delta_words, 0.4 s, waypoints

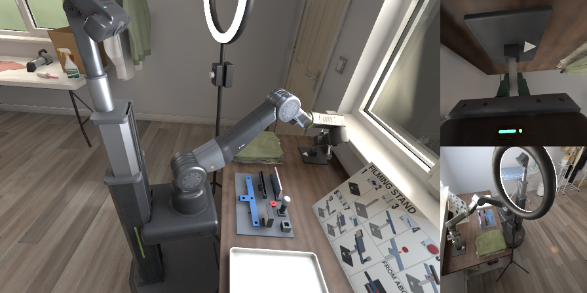R 584 656 975, 4 69 72, -100 0 5, 15. Base. Camera 743, 4 59 81, 100 -6 0

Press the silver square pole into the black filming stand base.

R right 0 tipaway 0 open 29 B500500500
